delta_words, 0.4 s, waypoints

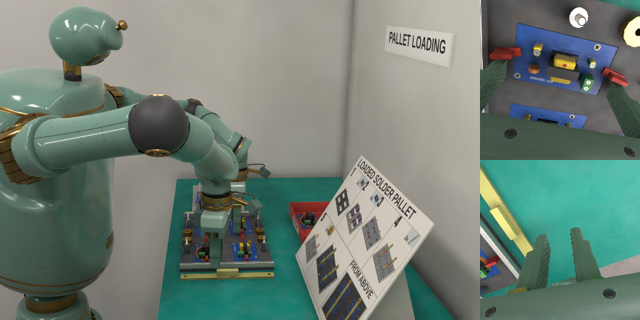R -45 528 1053, 0 100 0, -13 0 -99, 24. L -7 582 1404, 0 100 0, 7 0 -100, 110. Base. Camera 611, 0 28 96, 100 -1 0

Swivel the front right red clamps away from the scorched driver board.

R right 0 L right 4 up 12 away 1 tipaway 0 close 10 B500500500
